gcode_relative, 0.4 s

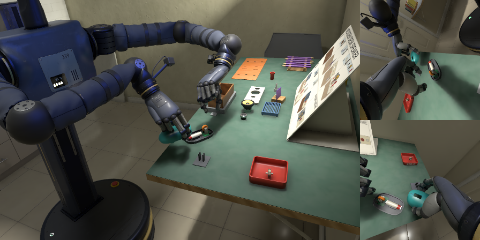R 528 87 75, 12 28 -95, 91 -41 0, 50, tips 15 14 124, 23 77 125, 6 79 126, -10 43 56, -22 42 51. L 552 234 89, 30 -27 -91, 41 90 -14, 18, tips 15 -24 124, 15 -70 125, 6 -43 70, -10 -41 62, -22 -40 56. Camera 965 -441 491, -56 68 -49, 80 59 -9

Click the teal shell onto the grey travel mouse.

T1 G91 G1 X-2.7 Y59.0 Z-9.0 A-0.5 B-0.3 C-0.5 S34.2
T2 G91 G1 X15.0 Y44.5 Z3.7 A0.0 B0.0 C-0.5 S18.2
T2 M100 (middle) 0.3 0.2 1.4
T2 M100 (ring) 0.0 -0.1 1.0
T2 M100 (little) 0.8 -0.1 1.2
